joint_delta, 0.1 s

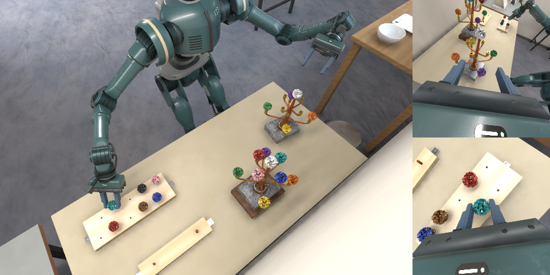R joints -9 59 31 84 -136 73 22, 394 -701 68, 40 -37 -84, -68 -73 0, 35. L joints 53 33 -10 82 -83 99 -48, 538 208 270, 14 -86 -49, -99 -16 1, 70. Torso joints 376. Base. Camera 834 -591 945, -42 33 -85, 65 76 -3

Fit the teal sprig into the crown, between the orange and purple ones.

R501516508533517532504488 L500500500499500500500500
